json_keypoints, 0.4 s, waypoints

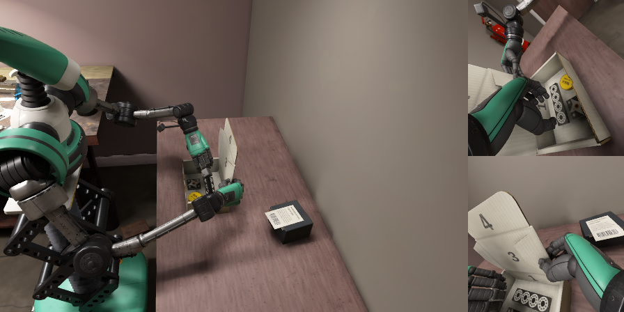R 593 -99 995, 3 88 -47, 100 -2 3, 0, tips 23 48 119, 20 61 125, 5 60 124, -12 59 121, -27 60 109. L 504 42 965, 24 2 -97, -15 99 -2, 42, tips 15 -19 124, 21 -76 125, 4 -75 125, -13 -76 122, -28 -78 110. Base. Camera 404 -932 1805, 18 76 -63, 98 -19 6
{"right": {"points": [588.7, -205.0, 1051.4, 582.6, -98.9, 994.8, 602.6, -99.3, 995.4], "thumb": [23.2, 47.5, 119.1], "index": [20.1, 60.8, 124.7], "middle": [5.0, 60.2, 123.9], "ring": [-12.1, 58.9, 120.8], "little": [-27.1, 59.8, 109.1]}, "left": {"points": [475.0, 39.6, 1081.6, 499.2, 72.5, 964.5, 508.7, 11.3, 965.7], "thumb": [15.2, -18.6, 124.0], "index": [20.9, -76.0, 125.1], "middle": [3.9, -75.1, 125.0], "ring": [-12.5, -76.2, 121.6], "little": [-27.8, -78.4, 109.5]}, "base": [0.0, 0.0, 0.000]}

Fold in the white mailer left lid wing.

{"right": {"points": [589.8, -200.8, 1037.4, 581.3, -95.4, 979.7, 601.3, -95.7, 979.7], "thumb": [20.5, 70.6, 105.4], "index": [19.8, 40.2, 116.0], "middle": [4.4, 50.8, 119.6], "ring": [-11.5, 55.3, 119.9], "little": [-27.0, 60.3, 109.1]}, "left": {"points": [493.7, 85.2, 1095.2, 493.3, 103.7, 972.6, 516.8, 46.4, 979.7], "thumb": [15.3, -18.6, 124.0], "index": [20.7, -75.7, 125.0], "middle": [3.9, -75.2, 125.0], "ring": [-12.6, -76.0, 121.5], "little": [-27.7, -78.2, 109.6]}, "base": [-0.1, 0.0, 0.000]}
